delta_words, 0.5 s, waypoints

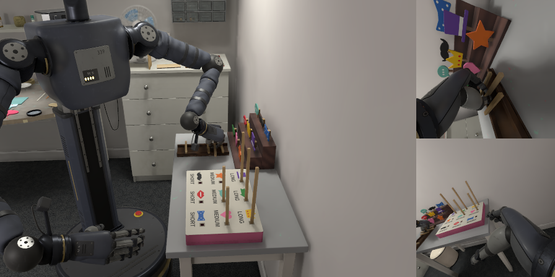R -230 593 642, 30 46 84, 95 -8 -29, 96, tips 15 -12 123, 21 106 124, 4 106 125, -13 107 122, -28 104 102. L 22 693 1270, -3 82 58, -100 -1 -5, 0, tips 15 -38 124, 16 -56 126, 6 -44 71, -10 -40 63, -21 -39 57. Base. Camera 719, 0 46 89, 100 1 0

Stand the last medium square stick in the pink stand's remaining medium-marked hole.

R right 0 L right 1 up 9 near 1 tipaway 0t501488496i502512496m500500494r500500496l500499496 B500500500
